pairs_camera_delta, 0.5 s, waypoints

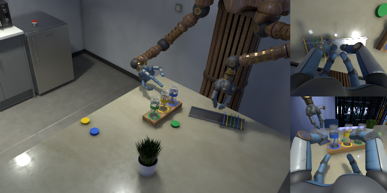R 78 -102 1856, 53 52 -67, -64 76 8, 97, tips 0 -58 179, 59 0 179, 0 58 179, -59 -1 179. L 454 55 1685, -20 89 42, -90 1 -44, 20, tips 0 20 179, 20 0 179, 0 -20 179, -20 0 179. Base. Camera 1123, 6 -81 -58

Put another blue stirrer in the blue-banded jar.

R: position x=+0 y=+1 z=+0 grip=+1 thumb thumb_x=+0 thumb_y=-1 thumb_z=-1 index index_x=+0 index_y=+1 index_z=-1 middle middle_x=+0 middle_y=+1 middle_z=+0 ring ring_x=+0 ring_y=+0 ring_z=+0 | L: position x=+51 y=+59 z=+34 rotation rx=+10.6 ry=+1.3 rz=-8.3 grip=+1 thumb thumb_x=+0 thumb_y=+0 thumb_z=+1 index index_x=+0 index_y=+0 index_z=+0 middle middle_x=+0 middle_y=+0 middle_z=+0 ring ring_x=+0 ring_y=+0 ring_z=+1 | base forward=+0 left=+0 turn_left=+0.0
